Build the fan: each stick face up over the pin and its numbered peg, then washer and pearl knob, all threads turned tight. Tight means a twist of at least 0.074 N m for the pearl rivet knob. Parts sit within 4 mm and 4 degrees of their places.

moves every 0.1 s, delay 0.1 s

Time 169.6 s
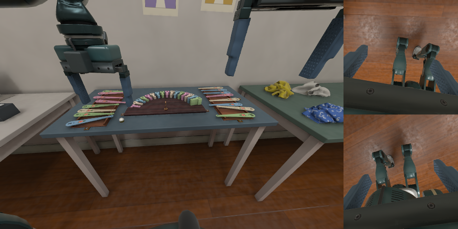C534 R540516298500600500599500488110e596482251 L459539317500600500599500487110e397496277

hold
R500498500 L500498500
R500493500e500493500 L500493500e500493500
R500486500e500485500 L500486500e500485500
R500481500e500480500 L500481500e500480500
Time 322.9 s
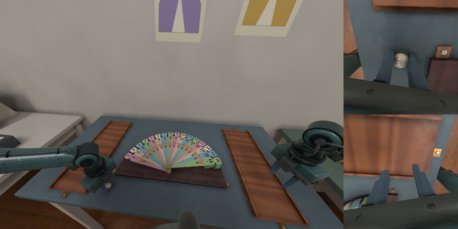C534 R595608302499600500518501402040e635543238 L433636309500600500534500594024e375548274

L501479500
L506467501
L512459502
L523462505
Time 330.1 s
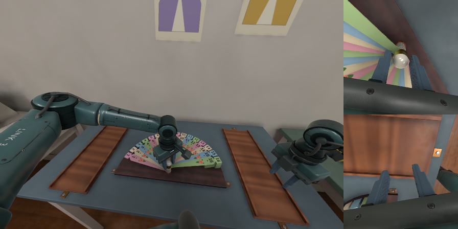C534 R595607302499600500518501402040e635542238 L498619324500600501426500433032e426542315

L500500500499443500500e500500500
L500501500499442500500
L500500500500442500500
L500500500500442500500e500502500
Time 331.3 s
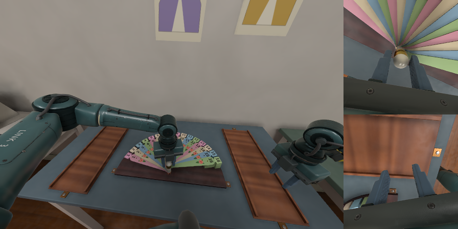C534 R595607302499600500518501402040e635542238 L498620324500600500597500525032e426544315

L500500500500442500500
L500500500500442500500
L500500500500446500500e500500501
L500500500500467500500
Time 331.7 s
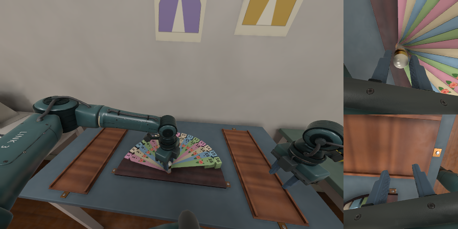C534 R595607302499600500518501402040e635542238 L498620324500600500542500591032e426546315

L500500500500489500500
L500500500
hold
L500500500500504500468
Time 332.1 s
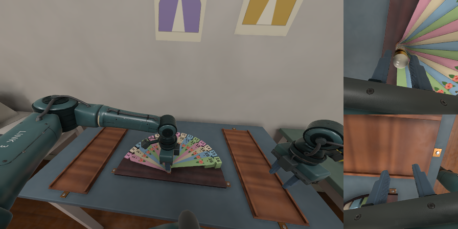C534 R595607302499600500518501402040e635542238 L497619324500600500514500599032e426545315

L500500500500523500500
L500500500500543500500
L500500500500552500500e502498501
L500500500500553500500
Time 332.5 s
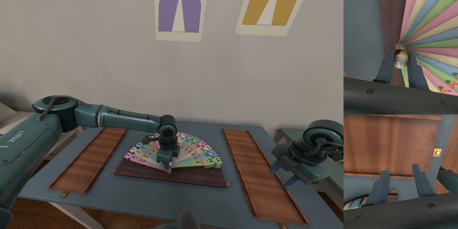C534 R595607302499600500518501402040e635542238 L497619324500600500546500589024e426545315

L500500500500553500500
Re500501500 L500500500500554500500e501497500
L500500500500554500500
L500500500500554500500
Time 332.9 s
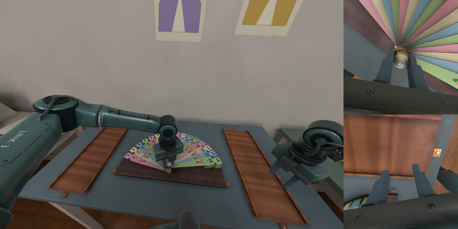C534 R595607302499600500518500402040e635542238 L498619324500600500596500527024e426544315

L500500500500553500500e500498500
L500500500500553500500
L500500500500554500500
L500500500500554500500e500497500
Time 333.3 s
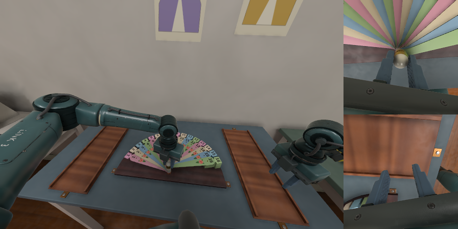C534 R595607302499600500518501402040e635542238 L498620324499600500585501448024e427544315

L499500500500553500500
L499500500500553500500
L499500500500554500500e501498500
L499500500500554500500
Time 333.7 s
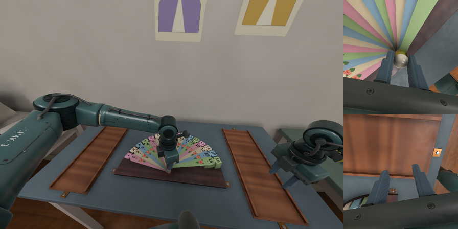C534 R595607302499600500518501402040e635542238 L498620324499600500520501402024e427544315

L499500500500554500500
L499500500500553500500e501498500
L499500500500554500500
L499500500500554500500
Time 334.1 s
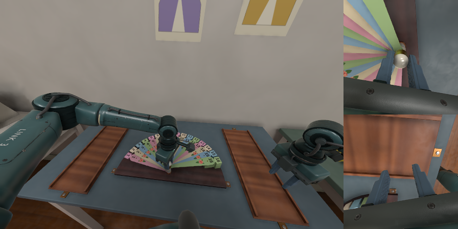C534 R595607302499600500518501402040e635542238 L498620324500600501442500419024e427543315

L499500501500553500500e501499500
L500500501500553500500
L500500501500553500500
L500500501500553500500e501497500
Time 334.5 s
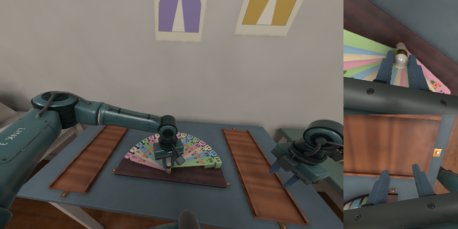C534 R595607302499600500518501402040e635542238 L498619324500600501401500487024e427542315

L500500501500554500500
L500500501500554500500
L500500501500554500500e500498500
L500500501500550500500
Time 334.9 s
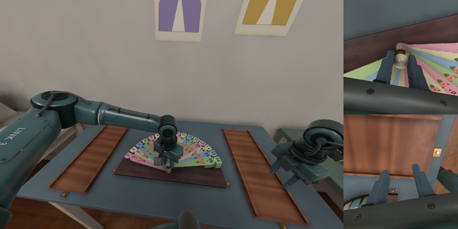C534 R595607302499600500518501402040e635542238 L498619324500600500423500564024e427542315

L500500500500531500500
hold
hold
hold
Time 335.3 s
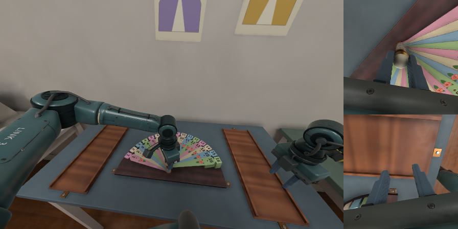C534 R595607302499600500518501402040e635542238 L497619324500600500461500592024e427542315

L500500500500476500510
L500500500500451500508e500501500
L500500500500443500500
L500500500500442500500e500499500
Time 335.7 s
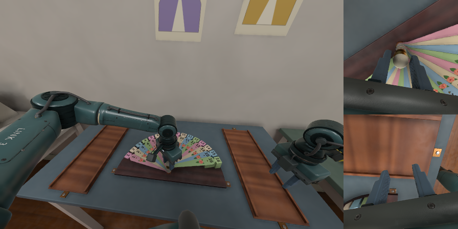C534 R595607302499600500518501402040e635542238 L497619324500600500431500572034e426542315

L500500500500442500500
L500500500500442501500
L500501500500442500500e500499500
L501500500500443500500
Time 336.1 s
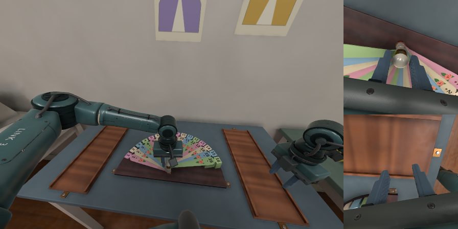C534 R595607302499600500518501402040e635542238 L497620324500600500400500492032e427543315

L500499500500442500500
L500500500500442500500
L500500500500442500500e500500500
L500500500500442500500
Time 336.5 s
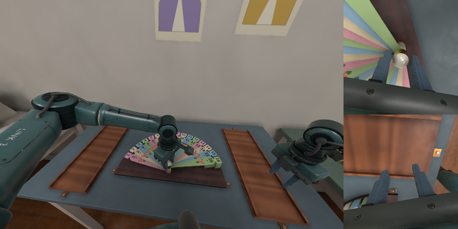C534 R595607302499600500518501402040e635542238 L498619324500600501443500418032e426543315

L500500500500443500500
L500500500500442500500e500500500
L500501500500442500500
L500500500500442500500
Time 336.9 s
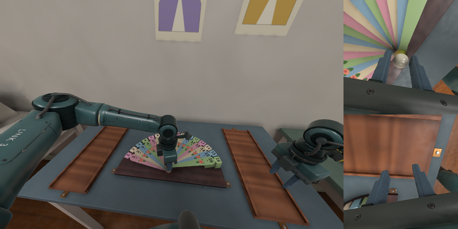C534 R595607302499600500518501402040e635542238 L498619324500600501527501404032e427543315

L500500500500443500500e500500500
L500500500500443500500
L500500500500442500500
L499500500500442500500e500502500
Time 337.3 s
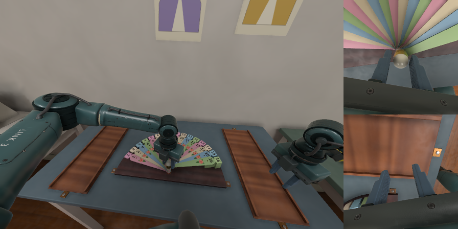C534 R595607302499600500518501402040e635542238 L498619324499600500592501460032e427544315

L500500500500442499500
L500500500500443499500e498501500
L500500500500442500500
L500500500500442500500e501501501
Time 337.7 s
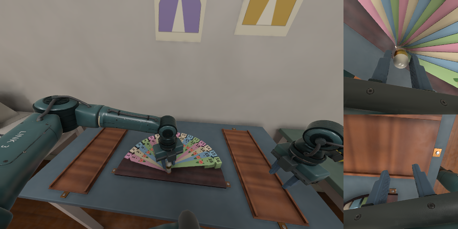C534 R595607302499600500518501402040e635542238 L498620324500600500589500545032e426545315

L500500500500443500500
L500500500500446500500
L500500500500467500500e502499501
L500500500500489500500
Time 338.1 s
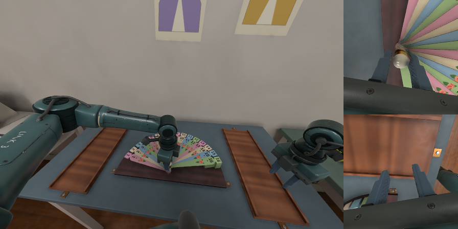C534 R595607302499600500518501402040e635542238 L498619324500600500523500597032e426546315

hold
hold
L500500500500523500468
L500500500500546500500
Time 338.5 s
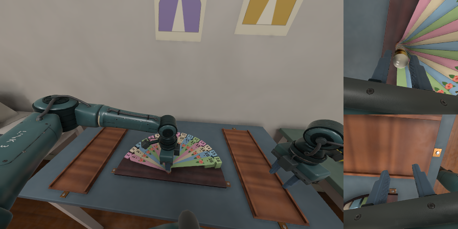C534 R595607302499600500518501402040e635542238 L498619324500600500514500599032e426545315

L500500500500553500500e501499501
L500500500500553500500
L500500500500553500500e502497500
L500500500500554500500
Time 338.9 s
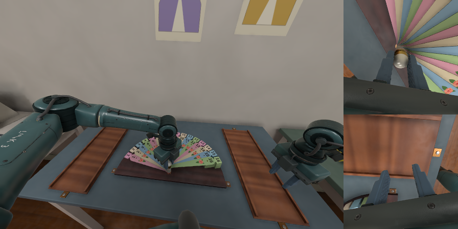C534 R595607302499600500518501402040e635542238 L498620324500600500577500563024e426545315

L500501500500554500500
L500501500500554500500e501498500
L500501500500554500500
L500501500500553500500
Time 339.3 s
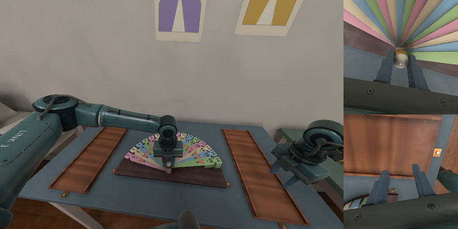C534 R595607302499600500518501402040e635542238 L498620324500600500599500486024e426544315

L500501500500553500500e500498500
L500501500500554500500
L500501500500554500500
L500501500500553500500e500498500
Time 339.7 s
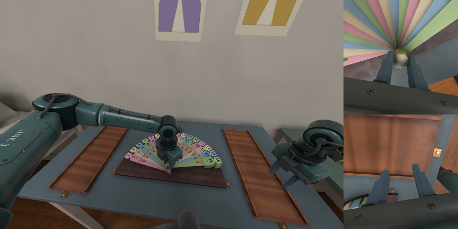C534 R595607302499600500518501402040e635542238 L498620324500600500557500418024e426543315

L500501500500554500500
L500501500500554500500
L500501500500553500500e500498500
L500501500500553500500
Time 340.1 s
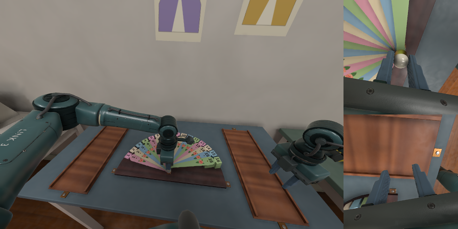C534 R595607302499600500518501402040e635542238 L498620324500600500479500402024e427543315

L500501500500554500500
L500501500500554500500e500499500
L500501500500554500500
L500501500500553500500
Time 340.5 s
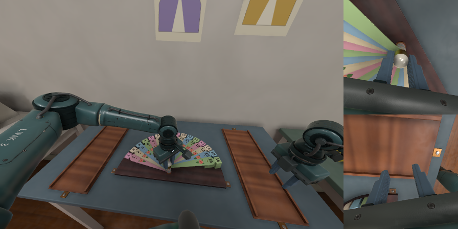C534 R595607302499600500518501402040e635542238 L498620324500600500414500449024e427543315

L500501500500553500500e501499500
L500501500500554500500
L500501500500554500500
L500501500500553500500e500498500
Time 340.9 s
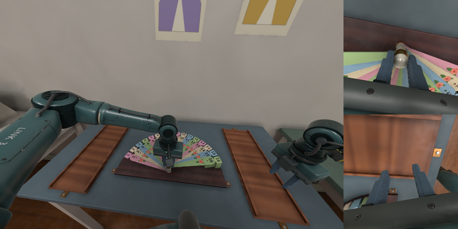C534 R595607302499600500518500402040e635542238 L498619324500600501404500528024e427542315

L500501500500553500500
L500501500500550500500
L500501500500531500500
L500501500500511500500
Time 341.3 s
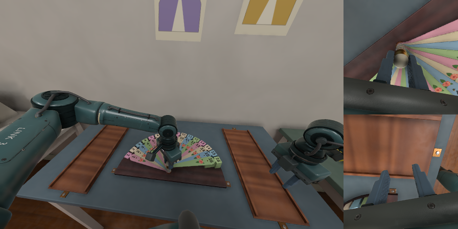C534 R595607302499600500518501402040e635542238 L498619324500600501453500588024e427542315

hold
hold
L500501500500475500510e500497500
L500501500500451500508
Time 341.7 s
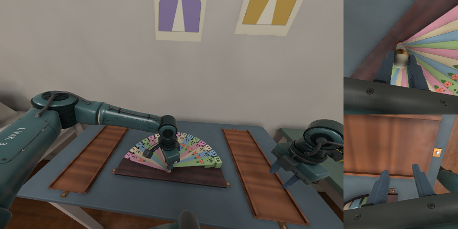C534 R595607302499600500518501402040e635542238 L498619324500600501462499592024e427542315

L500500500500443500500
L500500500500442500500e500500500
L500500500500442500500
L500499501500442500500
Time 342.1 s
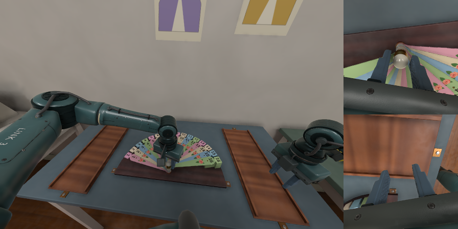C534 R595607302499600500518501402040e635542238 L497620324500600500407500537034e427542315

L500500500500442500500e500500500
L500500500500442500500
L500500500500442500500
L500500500500442500500e500501500
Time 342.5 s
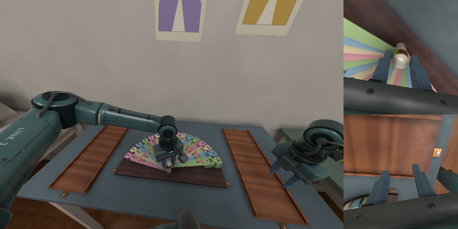C534 R595607302499600500518501402040e635542238 L498620324500600501413500451032e427542315

L500500500500442500500
L500500500500443500500
L500500500500443500500e500500500
L500500500500442500500
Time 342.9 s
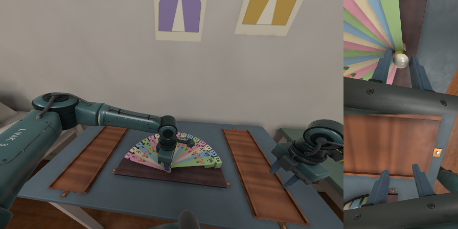C534 R595607302499600500518501402040e635542238 L497620324500600501483501402032e426543315

L500500500500442500500
L500500500500442500500e500500500
L500500500500442500500
L500500500500442500500
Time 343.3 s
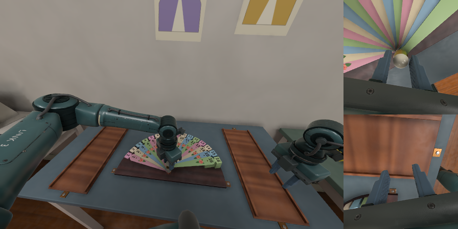C534 R595607302499600500518501402040e635542237 L497620324500600500565501424032e427544315

L500501500500443500500e500502500
L500500500500443500500
L500500500500442500500e498501500
L500500500500442500500
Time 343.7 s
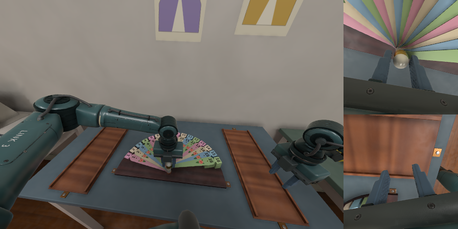C534 R595607302499600500518501402040e635542238 L498620324499600500600501502032e426545315

L500500500500442500500e499501500
L500500500500442500500
L500500500500442500500e499500500
L500500500500447500500
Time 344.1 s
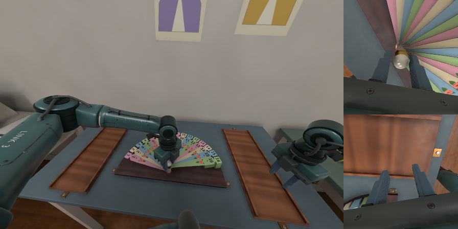C534 R595607302499600500518501402040e635542238 L498620324499600500561500579032e426545315

L500500500500467500500
hold
L500500500500498500500
hold
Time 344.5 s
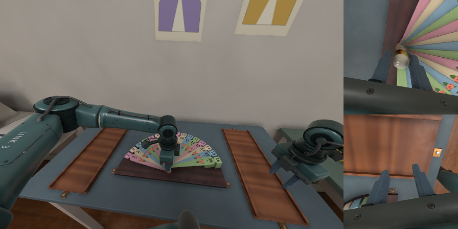C534 R595607302499600500518501402040e635542238 L498620324500600500514500599032e426545315

hold
L500500500500523500468
L500500500500546500500e502497501
L500500500500553500500
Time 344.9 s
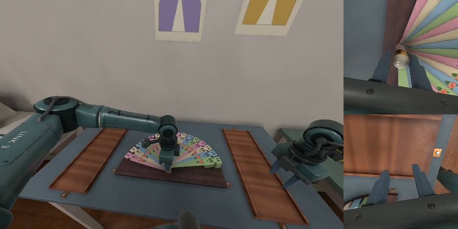C534 R595607302499600500518501402040e635542238 L498620324500600500527500596032e426546315

L500500500500554499500
L500500500500554499500e499498500
L500500500500554500500
L500500500500554500500
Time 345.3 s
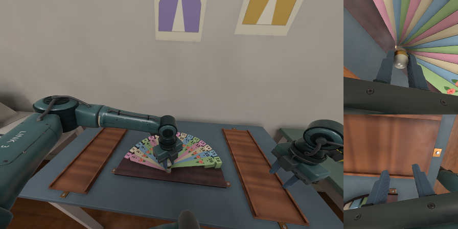C534 R595607302499600500518501402040e635542237 L498620324500600500589500546024e426545315

L500500500500554500500e502496500
L500500500500553500500
L500500500500553500500
L500500500500554500500
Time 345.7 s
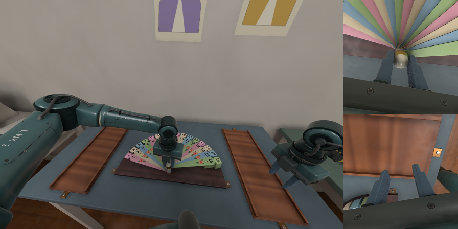C534 R595607302499600500518501402040e635542238 L498620324499600500594500466024e427544315

Re500500499 L500500500500554499500e500497500
L500500500500553499500
L500500500500553500500
L500500500500554500500e500499500
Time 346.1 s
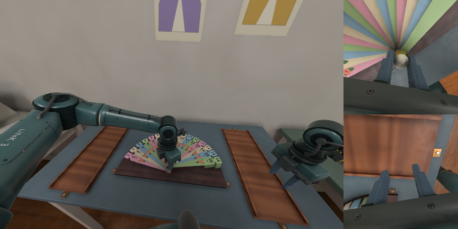C534 R595607302499600500518501402040e635542238 L498620324500600500539500408024e427543315

L500500500500554500500
L500500500500554500500
L500500500500554500500e500497500
L500500500500553500500
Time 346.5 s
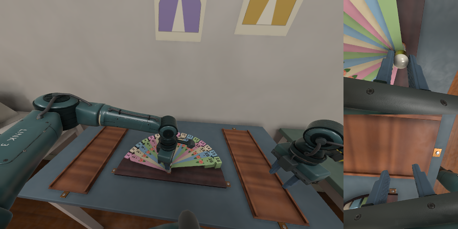C534 R595607302499600500518501402040e635542238 L498620324500600500459500409024e427543315

L500500500500553500500
L500501500500554500500e501497500
L500501500500554500500
L500501500500554500500
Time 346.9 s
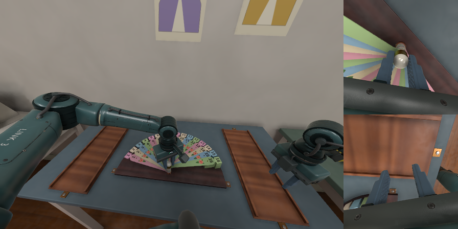C534 R595607302499600500518500402040e635542238 L498620324500600500405500468024e427542315

L500501500500553500500
L500501500500553500500e500497500
L500501500500554500500
L500501500500554500500
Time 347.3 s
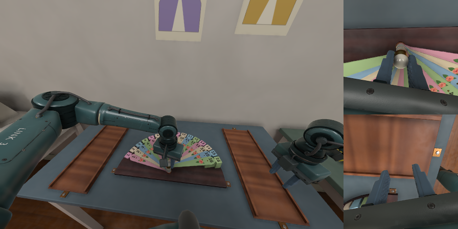C534 R595607302499600500518501402040e635542238 L498620324500600500412500547024e427542315

L500501500500550500500
L500501500500530500500
L500501500500510500500
hold
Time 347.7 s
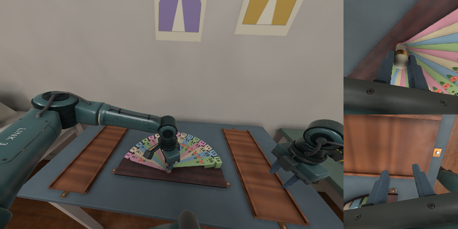C534 R595607302499600500518501402040e635542238 L498620324500600500460500592024e427542315

hold
L500501500500475500510e500496500
L500501500500451500508
L500500500500442500500
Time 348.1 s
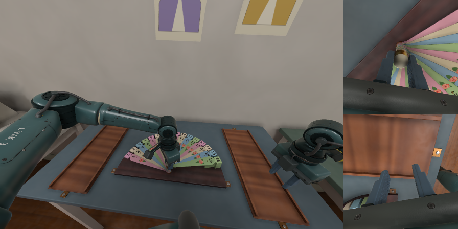C534 R595607302499600500518501402040e635542238 L497620324500600500449500586027e427542315

L500500500500442500500e500501500
L500500500500443500500
L500499501500442500500
L500500500500442500500e500500500
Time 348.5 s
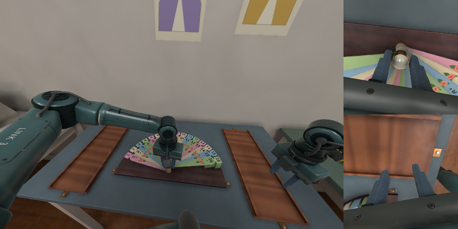C534 R595607302499600500518500402040e635542238 L498620324500600500401500515032e427542315

L500500500500442500500
L500500500500442500500
L500500500500442500500e500500500
L500500500500442500500
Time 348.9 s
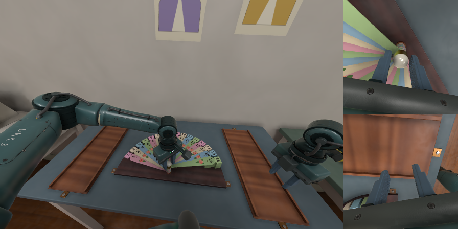C534 R595607302499600500518501402040e635542238 L497620324500600501426500433032e426543315

L500500500500443500500
L500500500500443500500e500500500
L500500500500442500500
L500500500500442500500
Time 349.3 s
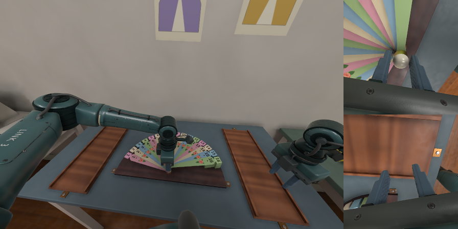C534 R595607302499600500518501402040e635542238 L497620324500600501505501400032e427543315

L500500500500442500500e500502500
L500500500500442500500
L500500500500442500500e501500500
L500500500500443500500
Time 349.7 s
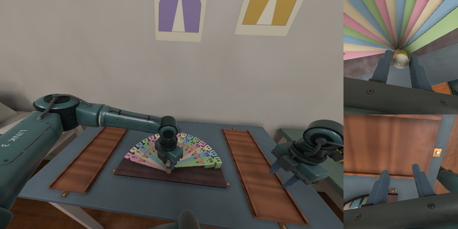C534 R595607302499600500518501402040e635542238 L498620324499600500580501441032e427544315

L500500500500443500500
L500500500500442500500e499502500
L500500501500442500500
L500500500500442500500e499500500
